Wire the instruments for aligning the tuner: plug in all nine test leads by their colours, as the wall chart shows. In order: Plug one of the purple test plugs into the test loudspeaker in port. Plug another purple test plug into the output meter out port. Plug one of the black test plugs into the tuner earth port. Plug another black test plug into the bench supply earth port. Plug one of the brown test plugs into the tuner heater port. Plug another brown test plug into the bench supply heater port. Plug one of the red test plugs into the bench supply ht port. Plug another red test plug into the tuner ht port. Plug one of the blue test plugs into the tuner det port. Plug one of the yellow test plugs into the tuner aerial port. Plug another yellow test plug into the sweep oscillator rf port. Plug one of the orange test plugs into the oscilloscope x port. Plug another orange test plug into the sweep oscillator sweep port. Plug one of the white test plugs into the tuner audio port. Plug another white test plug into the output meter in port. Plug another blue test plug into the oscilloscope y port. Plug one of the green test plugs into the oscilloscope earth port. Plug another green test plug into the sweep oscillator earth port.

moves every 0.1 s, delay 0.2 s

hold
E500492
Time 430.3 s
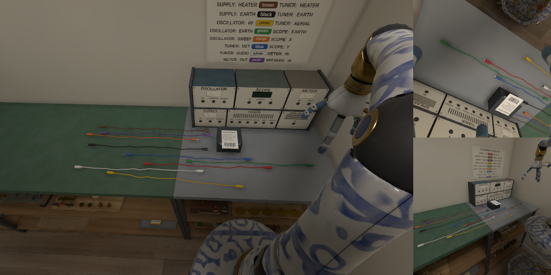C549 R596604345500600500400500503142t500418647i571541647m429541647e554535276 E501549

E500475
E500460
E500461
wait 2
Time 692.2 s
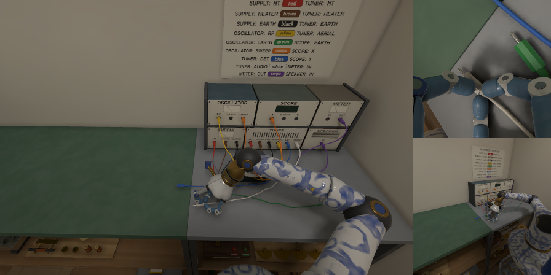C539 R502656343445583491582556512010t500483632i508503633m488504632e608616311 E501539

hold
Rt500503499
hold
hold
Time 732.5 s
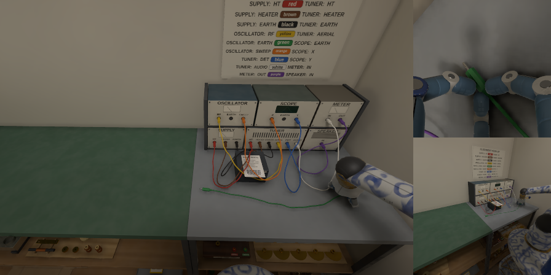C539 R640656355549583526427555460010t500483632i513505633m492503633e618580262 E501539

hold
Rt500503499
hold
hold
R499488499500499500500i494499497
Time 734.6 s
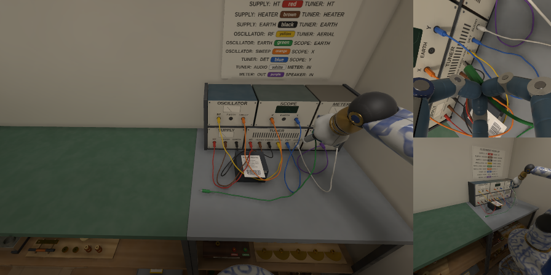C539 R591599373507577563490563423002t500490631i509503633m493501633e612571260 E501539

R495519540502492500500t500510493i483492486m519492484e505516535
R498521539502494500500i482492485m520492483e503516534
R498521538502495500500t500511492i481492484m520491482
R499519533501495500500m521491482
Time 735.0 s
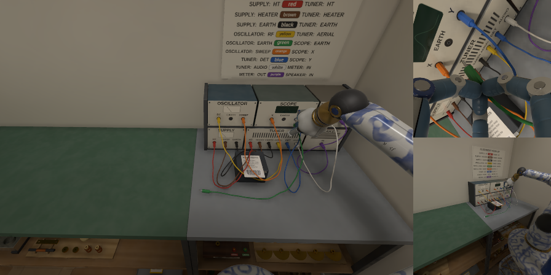C539 R588607391499577564501564423002t500491631i509503633m493501634e614578276 E501539

R499515526501496499500i480491483m521490481
R500508515t500512491i479491482m522490480
R500503505501500500500i479490481m523490479
Rt500513490i478490480m523489478
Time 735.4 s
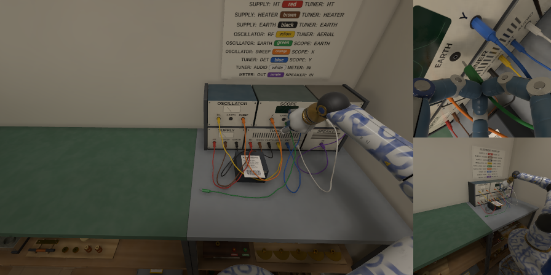C539 R587613402495576565506565424001t500491631i509503633m493501634e613582285 E501539

Rm524489477
hold
R500499500502501500500i478490479
R499498500505501500500
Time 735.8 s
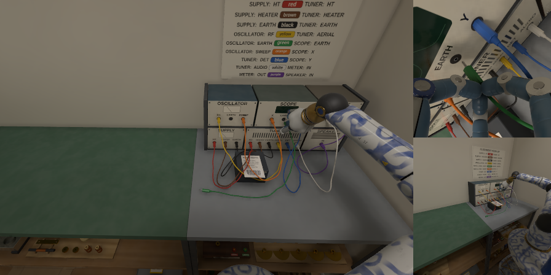C539 R587613402495576565505565424001t500491631i509503633m493501634e613583285 E501539

R499498500506501500500t500514489
R499499500505502500500
R499500500503501500500
R499500501
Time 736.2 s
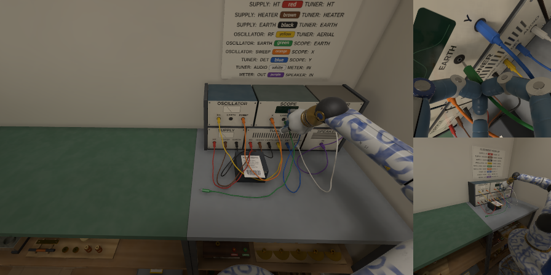C539 R587613402497571571504571429001t500491631i509503633m493501634e614582282 E501539

R500500503
R500500505
R500499506
R500499507
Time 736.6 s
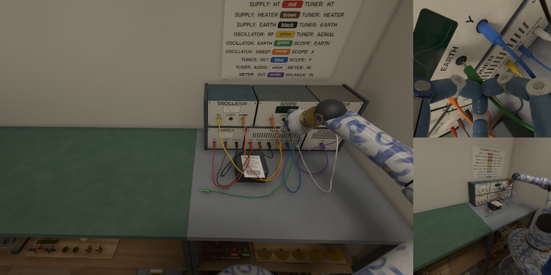C539 R587613404497570571504571430001t500491631i509503633m493501634e614583283 E501539

R500500508
R500500510
R500500510
R501500512t500513490
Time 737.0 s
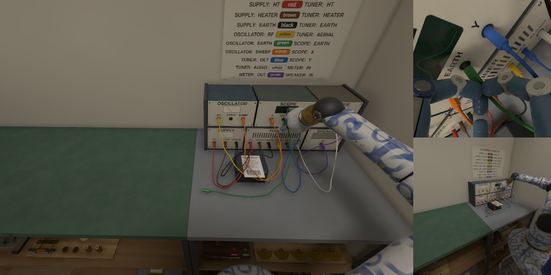C539 R587612407497570571504571430001t500492631i509503633m493502634e613583286 E501539

R500501511
R500501507
R500501505i477488479
R500502501
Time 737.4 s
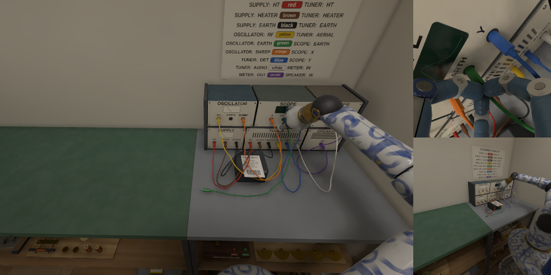C539 R587612408497570571504571430001t500493631i509505633m493503634e613583288 E501539

R500502500
R500501500
hold
hold
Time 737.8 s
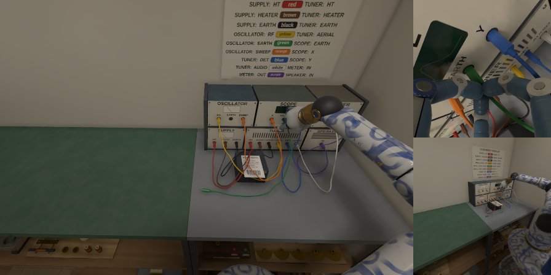C539 R587612407497570571504571430000t500492631i509504634m493503634e613583287 E501539

Rt500512490i478489480m524488478
Rt500506494i485493487m515493486
Rt500496499i498500495m501501494
Rt500491502i505505499m493506498
Rt500492502i506506500m492507499
Rt500494502i507506501m491507501
Rt500496501i503502501m496503501
Rt500499500i501500500
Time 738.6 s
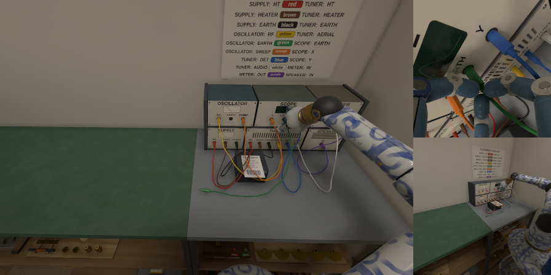C539 R587612407497570571504571430014t500485632i513508632m487507632e613583287 E501539

Rm501499500
Rm501499500
R500497496
R500489487500498500500
R499484474499495500500e507501480
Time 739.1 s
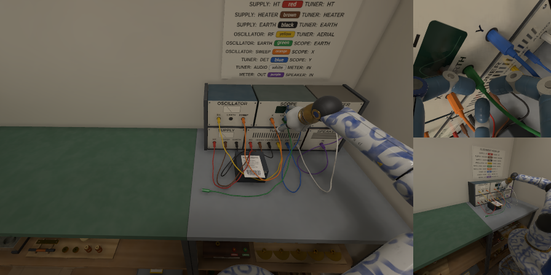C539 R587612407497570571504571430019t500483632i515509633m485509632e613583286 E501539

R497485457498488499500e514507468
R492490446497482498500e516512462
R477496447497480498500
R460503456497480499500
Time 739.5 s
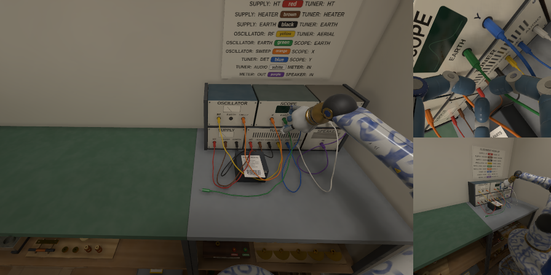C539 R586606393489571569513570430018t500483632i515509633m485509632e618584273 E501539

R448507468496480499500
R443509475496481498500
R440510478497482498500
R440510478497483499500
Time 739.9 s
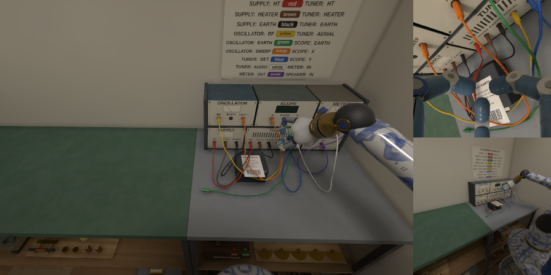C539 R567607376473574561535567435018t500483632i515509633m485508632e619586269 E501539

R440511479497483499500e496501523
R440511479497482499500
R440510479497482499500
R441512479497482499500
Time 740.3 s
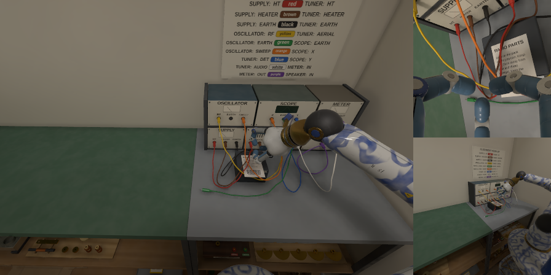C539 R541612366461577550552563443018t500483632i515509633m485508632e617586278 E501539

R444519480497482499500
R453529483497481499500
R467540489497481499500
R481549494497483499500
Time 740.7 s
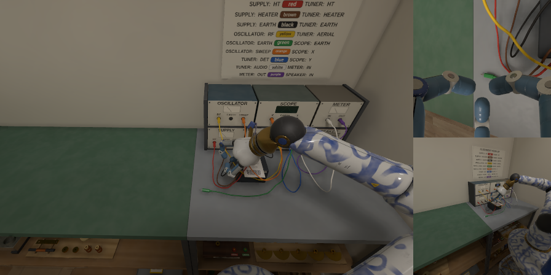C539 R517620357452580536567560456018t500483632i515509633m485508632e612585291 E501539

R491553497498484499500e502536522
R497550499498486499500e503536517
R500541500498489499500e501528512
R500528500499493499500e500519508
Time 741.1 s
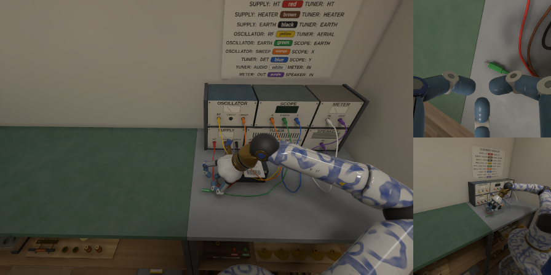C539 R509641354446582519577557473018t500483632i515509633m485508632e612599301 E501539

R500514500e501510503
R500504500500499500500e500500500
Re500497499
hold
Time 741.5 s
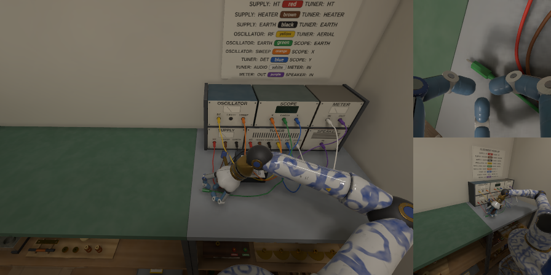C539 R509651354445583513580556479018t500483632i515509633m485508632e612604303 E501539

R499501502
R496506507501499499500
R494511510501498499500
R496513507500498499500
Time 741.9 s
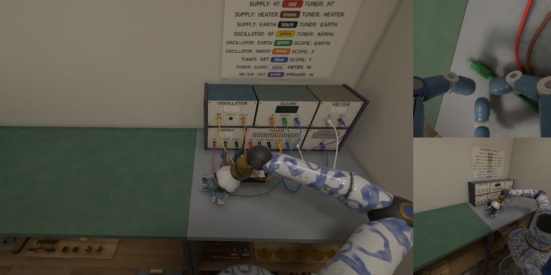C539 R509652355445583513580556479018t500483632i515509633m485508632e611604304 E501539

R498512502
hold
R499504500t500501500i500501501
Rt500505500i497499501m504499501
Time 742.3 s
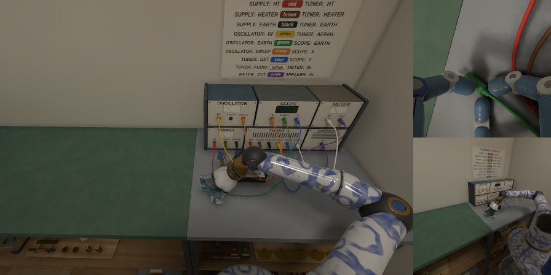C539 R507656357446583512581555482017t500483632i515507632m486508632e610605307 E501539

hold
Rt500499500i496499501m504499500
R499504500t500499500i496499500m505498500
Ri495499500m505497500
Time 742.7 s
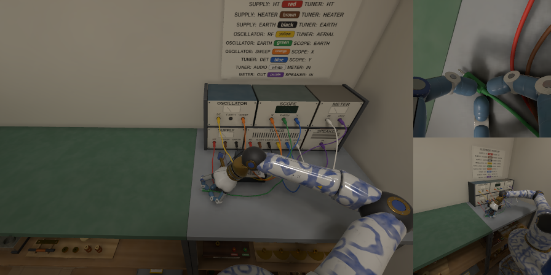C539 R507656357447584513582555482013t500486632i513506632m488507633e610605307 E501539

Ri495499500
Ri495499500m500501499
Ri494499500m499501499
Ri498501499m502499499
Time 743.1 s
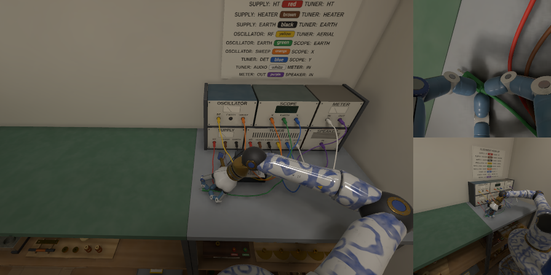C539 R507656357447584513582555482009t500484632i511504633m491504634e610605307 E501539

Rt500503499i496500497m505497498
Ri495499496m506497497
Rt500503498
hold
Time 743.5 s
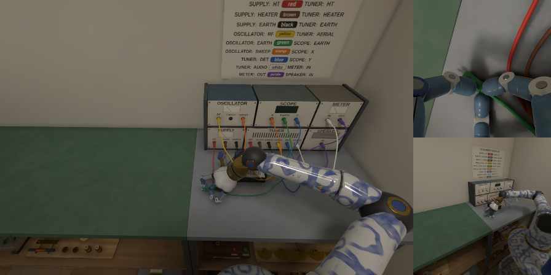C539 R507656357446583513581555482008t500485632i511504633m492505633e610605307 E501539

hold
R496488498499502501500e500498500
R494471496500504501500m505498497
R491455494500506501500t500502500i493499496m506498496
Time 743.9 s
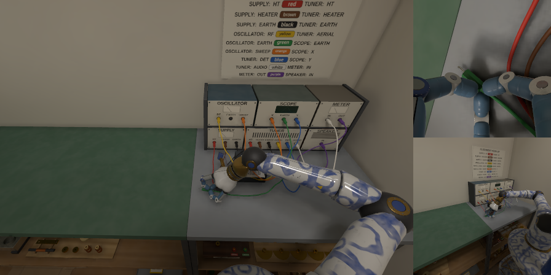C539 R507656357446583513581555481006t500486630i511503632m492503632e610605307 E501539

R489445492500509501500m507497496
R486440491501512501500t500503499i492498495m508497495e489459492
R485439490501514501500t500503499i491497495m509496494e486457490
R486439491501515501500t500504498i490497494e483456487
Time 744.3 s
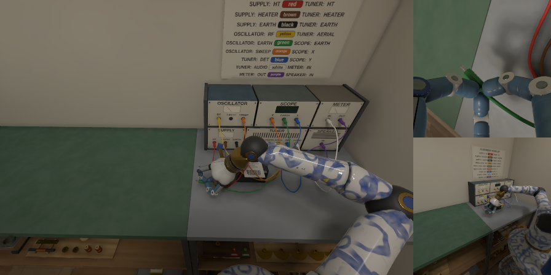C539 R503635354447583519578556472005t500488631i510504632m492503633e607590304 E501539

R488440493501516501500i489496493m510495492
R496445500501520502500t500504499i489496492m511495492
R506453509501524502500t500503499i488496492m512495491
R515466518501526502500t500504498i487496491m513495490
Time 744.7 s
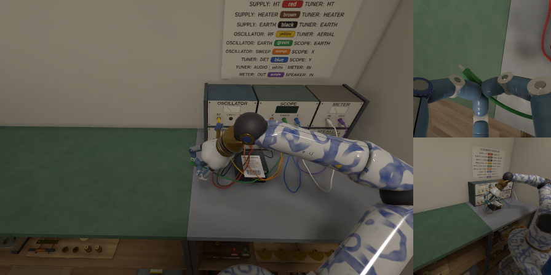C539 R498609352453582533569557455002t500490629i510502632m492502633e599571296 E501539

R522477524502527501500t500504498i486495491m514494490
R527485528502527501500t500505498i486495490m515494489
R529491530502527501500t500505497i485495489m515493488
R531496535502526501500t500506496i484495487m516493487
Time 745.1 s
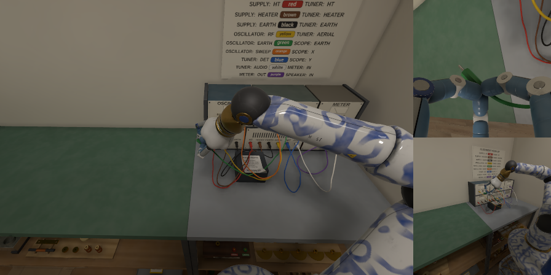C539 R506596361468580550545560433001t500491629i509502633m493502633e593559287 E501539

R530501538502525501500t500507496i483494487m517492486
R527509539502522501500i483494486
R522516538502518500500t500508495i482493485m518492485
R518521537502514500500i481493485m519491484
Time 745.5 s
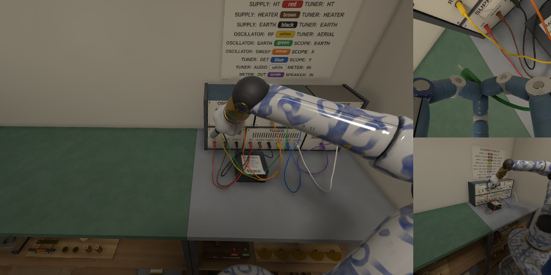C539 R519595376488579560516561423001t500491630i509502633m493502633e586553285 E501539

R514525535502510500500t500509494i480492484m520491483
R512527534501508500500i480492483m520490482
R511526532501507500500t500510493i479492482m521490481
R510524527501506500500t500511493i478491481m522490480
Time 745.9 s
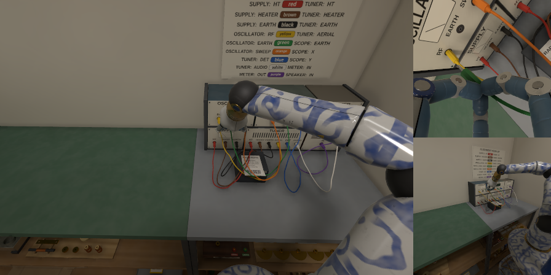C539 R527604392499578563501563422001t500492630i509501634m493502634e580553292 E501539

R508519521501505500500t500511492i478491480m523489479
R504511512t500512492i477491479m523489478
Rt500512491i477490478m524488477
R500501500t500511492i478491480m522489479
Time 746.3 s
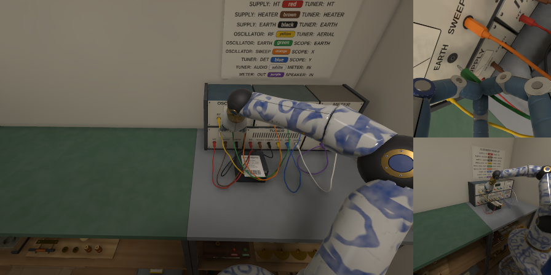C539 R531613403504578563494563422000t500492630i509501634m493502634e578556299 E501539

Rt500508495i482493485m519491485
hold
Rm519491484
hold
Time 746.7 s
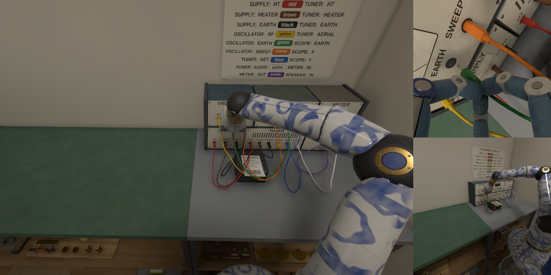C539 R531614403504577563494563423000t500492631i509501634m493502634e578556300 E501539

Ri481493484
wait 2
R499497501500499500500t500509494
R498495503500498499500
R499496503
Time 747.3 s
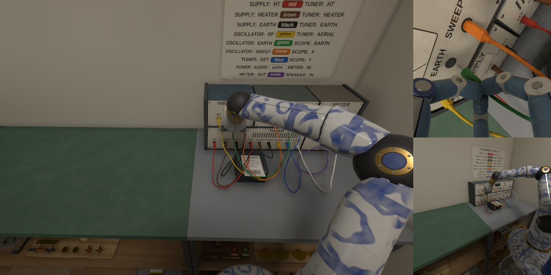C539 R531613403504577563494563423000t500492631i509501634m493502634e578556300 E501539

R500499502
R500500503e502505505
R500500506e502506507
R500500507e500504506
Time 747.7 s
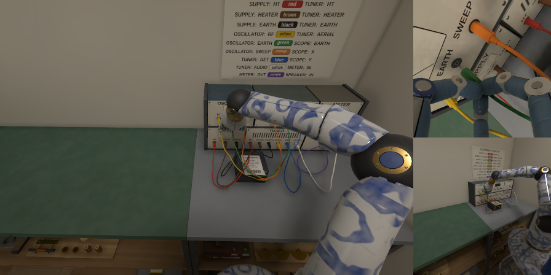C539 R531612405504577563496563423000t500492631i509501634m493502634e578557301 E501539

R501499507500500500500e498503506
R501500509i480492483m520490482
R500500511t500510492i478491481m522489480
R500500511t500512491i477490478m523488477
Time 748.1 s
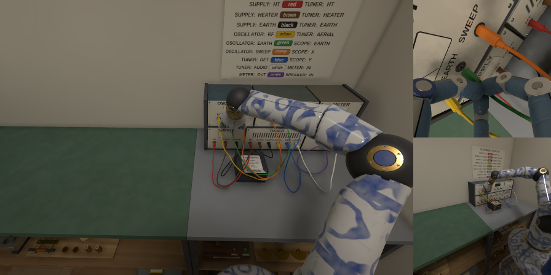C539 R531612408504578563496563422000t500493631i509502634m493503634e578559304 E501539

R501501512i476489477m524487476
R501501510
hold
R500502504
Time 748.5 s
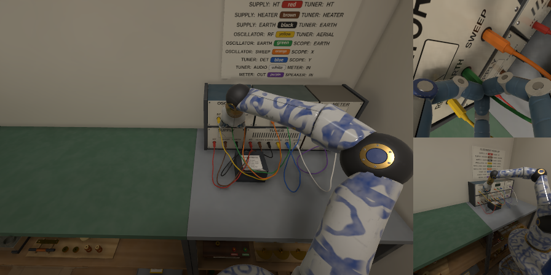C539 R531612410504578563496563422000t500494630i509503634m493504634e577560306 E501539

R500502500
Rt500511490
hold
R500501501
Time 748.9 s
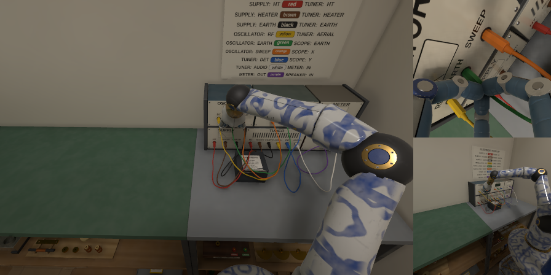C539 R531612409504578563496563423000t500493631i509503634m493503634e577559305 E501539

hold
R500500500
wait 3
Rm524487477
Rt500509493i480491482m520490482
Rt500500498i492498492m507497492
Rt500492501i503505497m495504497
Rt500490502i506507498m492506498
Ri507508499m491507499
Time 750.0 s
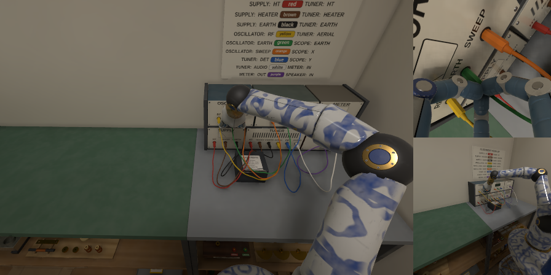C539 R531612409504578563496563423002t500491630i509502633m492503633e577559304 E501539

Rt500494503m494504501
Rt500498501i502501501m498501501
Rt500500501
Rt500501499
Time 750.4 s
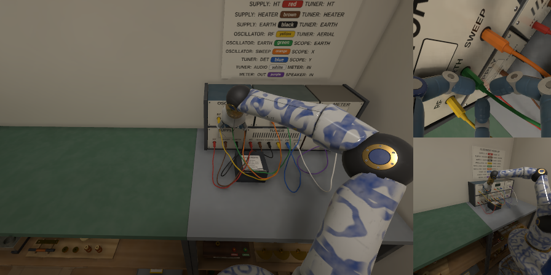C539 R531612409504578563496563423020t500482633i515509633m485509633e577559304 E501539

Ri499499500
R499494494499500500500
R499486484498500500500
R500484469495499500500
R501487455491499500500
R508492449488499501500
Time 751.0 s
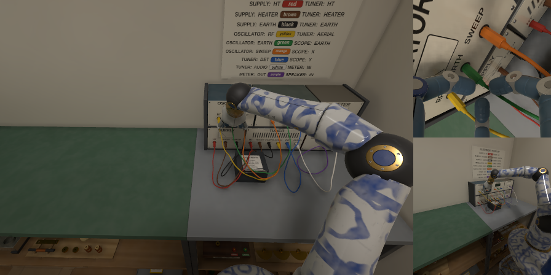C539 R531608404504579561496562421018t500483632i515509633m485509633e578556299 E501539

R518496449487500501500e519496472
R531500455486500500500
R540505461485499500500
R544508466485499501500
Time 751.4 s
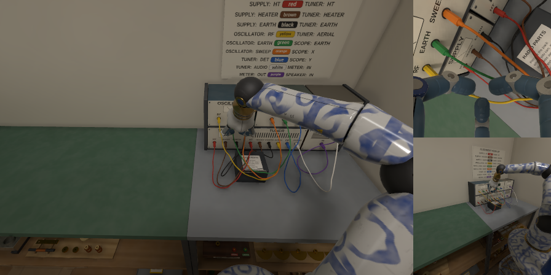C539 R536605382503587548496549413018t500483632i515508633m485509633e585553286 E501539

R546510468486499501500
R543516471486499500500
R537523475486499500500
R524526484489499500500
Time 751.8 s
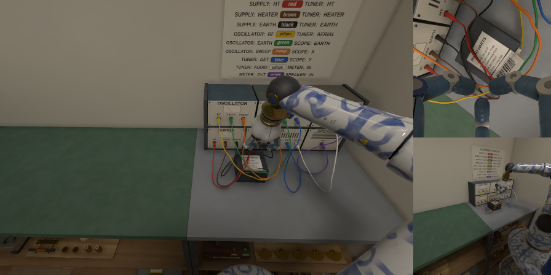C539 R555609367501595531497531405018t500483632i515508633m485509633e597558278 E501539

R512524493492500500500
R504515498
hold
R500500499
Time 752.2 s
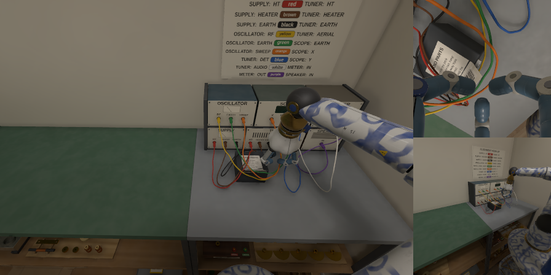C539 R563620361500599517498517401018t500483632i515508633m485509633e600562278 E501539

hold
R500501500t500499500i501501500m499500500
R500506500499497500500
R501512499499493500500t500498500i502501500m499501500
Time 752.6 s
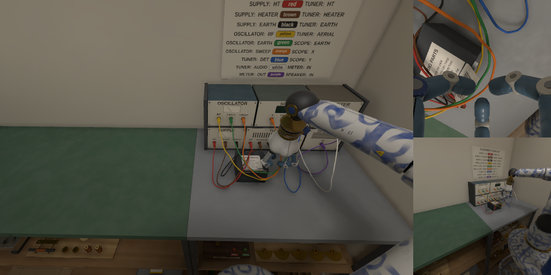C539 R563620361500599517498517401019t500483632i515509633m485509633e600562278 E501539

R501517498499491500500t500498500i502501500m499501500
R501518498498490500500m499501500
R501518499498491500500t500498500i502501500m498501500
R501517499499492500500e509512505
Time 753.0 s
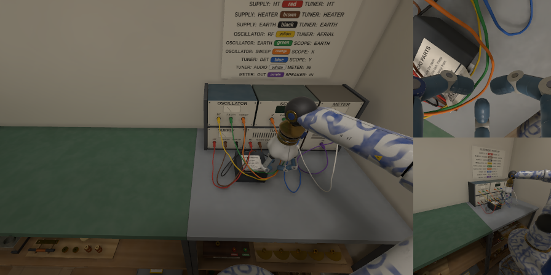C539 R564627360498599514510514402023t500481632i517510633m484509633e603566280 E501539

R501515499500495500500
R501513500500497500500
R499512499
R499511500
